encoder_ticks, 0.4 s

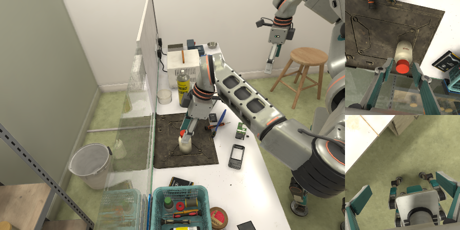R joints 161 6 -86 103 -98 110 -117, 494 39 139, 0 0 -100, 0 -100 0, 144. L joints -8 106 66 107 121 -110 97, 670 532 100, 29 18 -94, -52 86 0, 48. Torso joints 37. Camera 404 964 669, 43 -59 -69, -86 -50 -10
3879,2118,1073,3223,934,3303,713,144,1956,3249,2803,3264,3424,796,3146,48,37

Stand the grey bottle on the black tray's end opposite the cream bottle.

3878,2118,1073,3224,934,3303,714,144,1953,3249,2830,3266,3447,762,3164,48,37
